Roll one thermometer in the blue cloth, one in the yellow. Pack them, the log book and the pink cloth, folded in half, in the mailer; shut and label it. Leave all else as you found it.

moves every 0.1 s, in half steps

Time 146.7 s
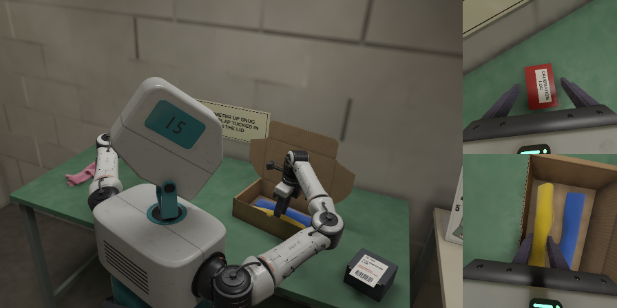C529 R552719530488599509557500582036e570665450 L444720645532590530569499428109e396665555

R505512507 L503516503501500502497
R506512511 L503514501
R508510510 L501514502
R508510510 L498514501
R507510512 L500512500
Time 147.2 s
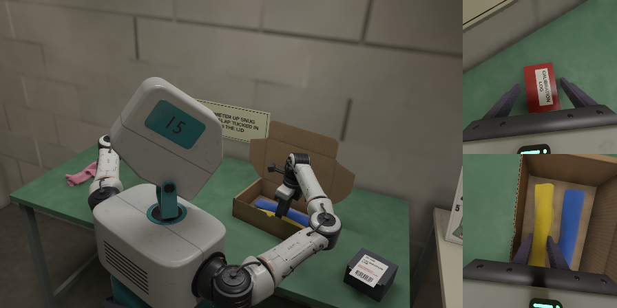C529 R554723532487599509557500582036e568667452 L444724646531590530569500428106e397667555

R507508512 L500512500
R509506512 L500510500
R507506508 L499508498
R505506507 L500508500499500498497
R504506505 L500506500500500500497
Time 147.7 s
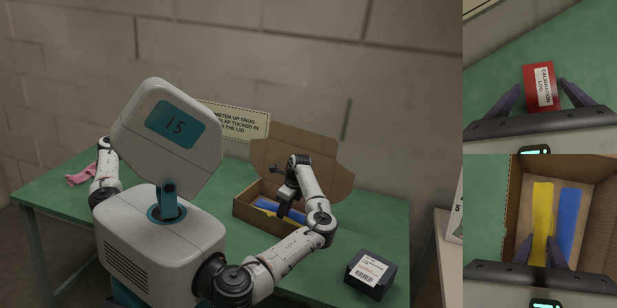C529 R555725535487599509557500582036e567668455 L444727646531590530569500428106e397668555

R503504503 L500504500
hold
R501502502
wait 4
R500504500500500500514 L500500500500500500495
hold
